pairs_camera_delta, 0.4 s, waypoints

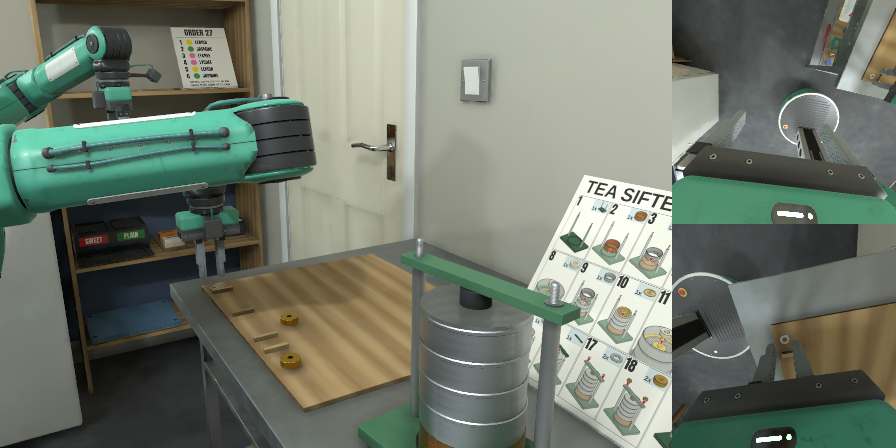R -243 91 1107, 2 97 26, 89 -14 44, 24. L -473 -177 1243, 2 97 26, 51 22 -83, 110. Base. Camera 419, -2 -97 -26

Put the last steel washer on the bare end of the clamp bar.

R: position x=+2 y=+29 z=+8 rotation rx=+0.1 ry=+0.0 rz=+0.0 grip=+1 | L: position x=+0 y=+0 z=+0 | base forward=+0 left=+0 turn_left=+0.0
